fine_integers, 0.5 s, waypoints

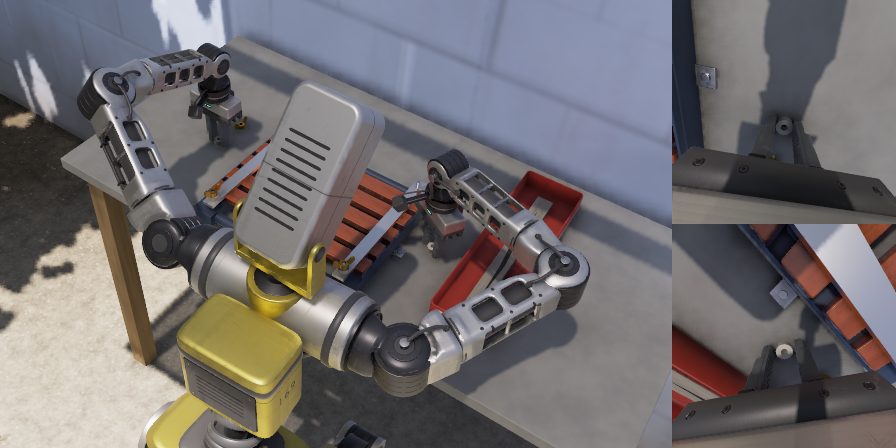R 426 -110 834, 0 0 -100, 56 83 0, 30. L 448 447 835, 0 0 -100, 8 100 0, 23. Base. Camera -589 -440 1992, 60 33 -73, 52 -85 4
42571,-10960,83437,-9278,-29974,-18,2996,44788,44741,83524,-1248,-31385,-2,2341,0,0,0

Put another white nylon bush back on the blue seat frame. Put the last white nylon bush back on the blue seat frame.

42555,-10961,85165,-9273,-29981,-18,41,44872,44787,85728,-1251,-31384,0,11,-5,3,-2
